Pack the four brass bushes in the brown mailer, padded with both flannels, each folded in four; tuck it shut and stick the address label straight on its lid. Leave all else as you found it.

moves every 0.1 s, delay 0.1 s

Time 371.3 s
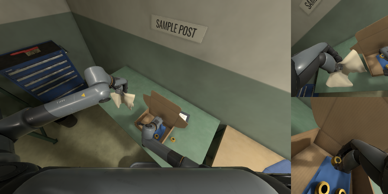C552 R526696330513598516563479575019t517528624i525566625m506561624r487557621e564626243 L469613343500600500459500409000t512463624i524449625m506446626r487452621e386578268 E500552

R500510500
R500509500
R501508500
R501505500
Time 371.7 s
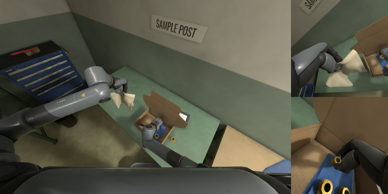C552 R526701330512598515564480575019t517528624i525566625m506561624r487557621e562626244 L469613343500600500459500409000t512463624i524449625m506446626r487452621e386578268 E500552

R500502500499500500500
hold
hold
hold
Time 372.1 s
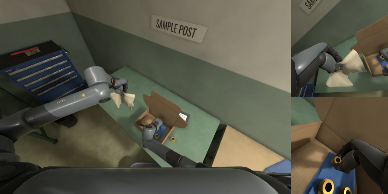C552 R526702330512598514564481575019t517528624i525566625m506561624r487557621e562626244 L469613343500600500459500409000t512463624i524449625m506446626r487452621e386578268 E500552

R500501499
R500504499500499501500
R500505500
R501505500t502522493i499485496m500495499
